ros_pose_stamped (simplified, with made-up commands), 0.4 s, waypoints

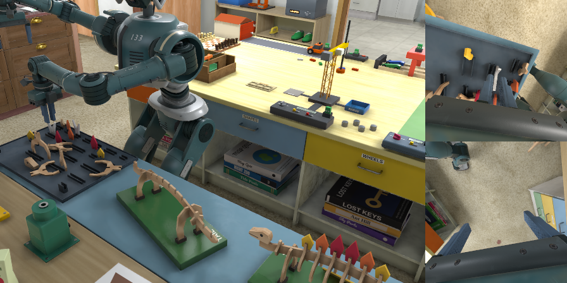R 367 -480 279, -1 0 -100, 100 2 -1, 110. L 404 -130 75, 0 0 -100, -97 -24 0, 15. Base. Camera 875 1272 745, -60 -64 -49, -74 67 3
right_pose: {position: {x: 0.3670, y: -0.4801, z: 0.2792}, orientation: {x: -0.701, y: -0.713, z: 0.005, w: 0.003}}
right_gripper: {position: 0.1100}
left_pose: {position: {x: 0.4043, y: -0.1302, z: 0.0754}, orientation: {x: 0.787, y: -0.617, z: 0.001, w: 0.000}}
left_gripper: {position: 0.0149}
base: {forward: 0.0000, left: 0.0000, turn_left: 0.000}

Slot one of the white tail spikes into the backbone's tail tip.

right_pose: {position: {x: 0.3672, y: -0.4800, z: 0.2792}, orientation: {x: -0.701, y: -0.713, z: 0.005, w: 0.003}}
left_pose: {position: {x: 0.4026, y: -0.1303, z: 0.0479}, orientation: {x: 0.790, y: -0.614, z: 0.001, w: 0.000}}
